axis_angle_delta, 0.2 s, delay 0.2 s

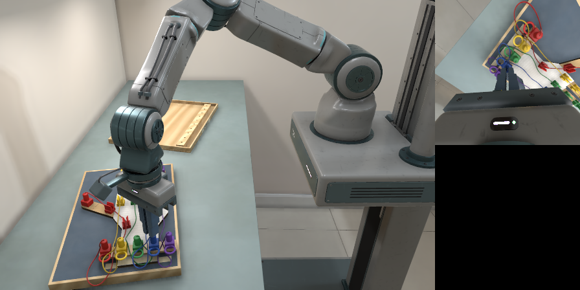R 528 319 88, 1 -1 -100, 81 -59 1, 5. Base. Camera 389 839 569, 1 -87 -49, -100 0 -1

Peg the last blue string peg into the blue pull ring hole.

position: 0.2 -3.9 4.9; rotation: 0.00 0.00 -1.00 6.9; gripper: 2.9
base: 0.0 0.0 0.0
